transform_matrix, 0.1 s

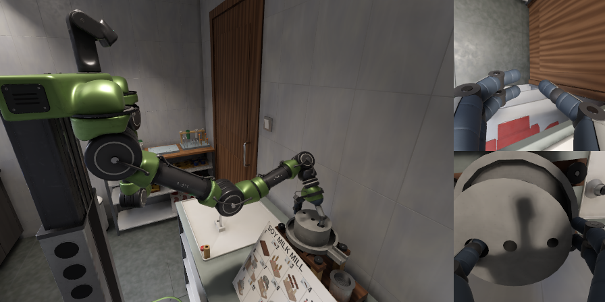R 727 -250 235, 0 0 -100, -7 100 0, 103, tips 0 -61 146, 12 59 147, -12 59 147. L 357 578 72, 48 36 -80, 87 -9 48, 22, tips 0 20 145, 12 -19 146, -12 -18 147. Base. Camera 155 -781 805, 35 86 -36, 92 -38 -1
right matrix: -0.998 -0.068 -0.002 0.727 -0.068 0.998 -0.002 -0.250 0.003 -0.002 -1.000 0.235; gripper: 0.103; thumb: 0.000 -0.061 0.146; index: 0.012 0.059 0.147; middle: -0.012 0.059 0.147
left matrix: -0.098 0.872 0.479 0.357 0.930 -0.092 0.357 0.578 0.355 0.480 -0.802 0.072; gripper: 0.022; thumb: 0.000 0.020 0.145; index: 0.012 -0.019 0.146; middle: -0.012 -0.018 0.147
base: 0.000 0.000 0.000

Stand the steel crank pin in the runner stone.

right matrix: -0.998 -0.067 -0.003 0.728 -0.067 0.998 -0.001 -0.251 0.003 -0.001 -1.000 0.234; gripper: 0.102
left matrix: -0.098 0.872 0.479 0.357 0.930 -0.092 0.357 0.577 0.355 0.480 -0.802 0.072; thumb: 0.000 0.021 0.145
